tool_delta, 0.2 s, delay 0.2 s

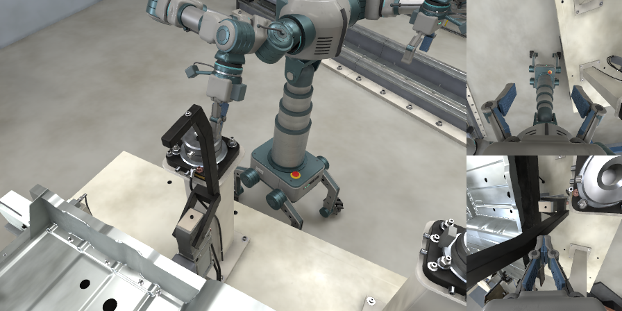R -45 538 606, -22 90 -38, 44 44 78, 0. L 537 521 922, 0 100 0, -74 0 -67, 96. Base. Camera 1628, 0 71 70, 100 0 0

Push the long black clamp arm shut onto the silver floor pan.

R500445511510499500500 L500499499500500500500 B500499500
